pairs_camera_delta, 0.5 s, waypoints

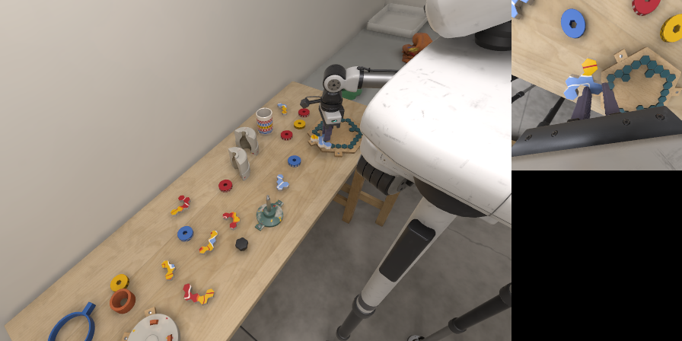R 255 -130 1009, 8 66 75, -7 -75 66, 21. Base. Camera 1662, -9 -65 -75

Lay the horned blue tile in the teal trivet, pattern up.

position x=+104 y=-70 z=+79 rotation rx=-1.2 ry=-9.6 rz=-11.4 grip=-9 | base forward=-1 left=+0 turn_left=+0.0
